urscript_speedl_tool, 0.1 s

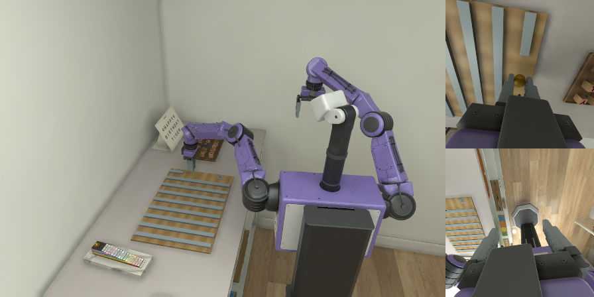R 385 729 1432, 0 100 0, 100 0 -9, 94. L -145 1089 1535, 0 100 0, 26 0 97, 25. Base. Camera 1998, 1 54 84, 100 -1 0

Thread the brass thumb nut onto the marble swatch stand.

speedl(in_tool([0.000, 0.000, 0.000, 0.00, 0.00, 0.00]), a=5) # right
rq_move(0) # right
speedl(in_tool([0.068, -0.206, -0.071, 0.00, 0.00, 0.00]), a=5) # left
rq_move(202) # left
set_base([0.000, 0.000, 0.00])
